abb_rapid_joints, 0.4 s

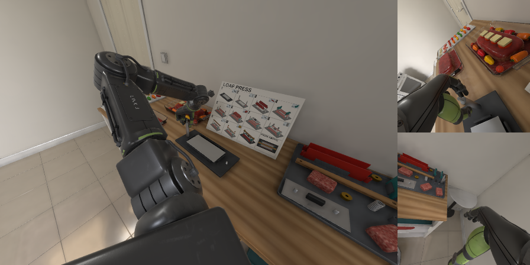R joints 155 72 -91 123 -68 107 -126, 279 -286 365, 0 0 -100, 100 0 0, 96, tips 15 -12 123, 21 106 124, 4 106 125, -13 107 122, -28 104 102. L joints 33 122 -58 106 75 -80 118, 185 675 100, 0 2 -100, 48 -88 -2, 25, tips 15 -26 124, 23 -67 125, 6 -67 125, -10 -40 66, -22 -39 59. Torso joints 396. Base. Head 71 37. Camera 48 83 499, 26 75 -61, 94 -33 0
T_ROB_R: MoveAbsJ [155.2,72.3,-90.7,123.0,-67.9,107.0,-126.1], vmax, fine, tool0;
T_ROB_R: g_MoveTo 96.0;
T_ROB_R: Set_thumb [15.0,-12.0,123.1];
T_ROB_R: Set_index [21.1,105.6,124.2];
T_ROB_R: Set_middle [4.0,106.3,125.3];
T_ROB_R: Set_ring [-12.5,106.7,121.6];
T_ROB_R: Set_little [-28.1,104.4,102.2];
T_ROB_L: MoveAbsJ [33.3,122.0,-57.6,106.3,75.0,-80.1,118.0], vmax, fine, tool0;
T_ROB_L: g_MoveTo 25.5;
T_ROB_L: Set_thumb [15.2,-26.3,124.4];
T_ROB_L: Set_index [23.4,-66.7,125.0];
T_ROB_L: Set_middle [6.3,-67.0,125.0];
T_ROB_L: Set_ring [-10.2,-40.0,66.0];
T_ROB_L: Set_little [-21.7,-39.4,59.4];
Set_torso [396.2];
Set_base [0.0,0.0,0.0];
Set_head [70.9,37.2];

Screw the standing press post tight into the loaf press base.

T_ROB_L: MoveAbsJ [27.3,111.1,-46.2,91.1,84.7,-102.1,140.4], vmax, fine, tool0;
T_ROB_L: g_MoveTo 14.5;
T_ROB_L: Set_thumb [15.3,-33.0,124.4];
T_ROB_L: Set_index [23.4,-61.5,125.0];
T_ROB_L: Set_middle [6.3,-60.7,125.0];
T_ROB_L: Set_ring [-10.2,-40.0,65.9];
T_ROB_L: Set_little [-21.2,-39.4,59.6];
